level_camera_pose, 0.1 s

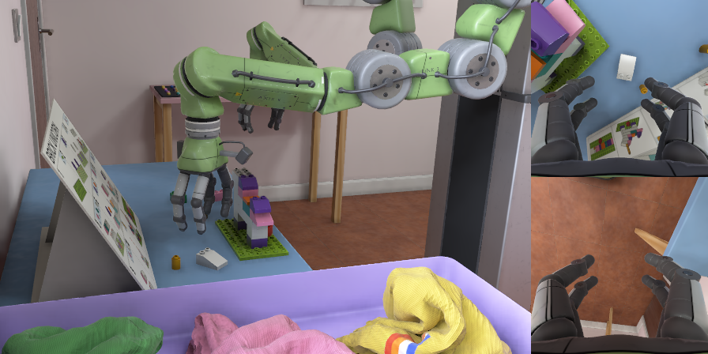R -4 360 1709, 0 100 0, -86 0 -50, 70, tips 18 -43 147, 18 44 147, -18 43 147, -18 -43 146. L -100 377 992, 1 100 1, -39 1 -92, 70, tips 18 43 146, 18 -43 147, -18 -42 146, -18 43 147. Base. Camera 460, 1 29 96, 100 -3 0
R499590677500600500414500450070t500500500i500500500m500500500r500500500 L475594498501600501461501408070t500500500i500500500m500500500r500500500 B500500500

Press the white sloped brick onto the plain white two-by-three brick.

L474600497500600500448500415070t500501500
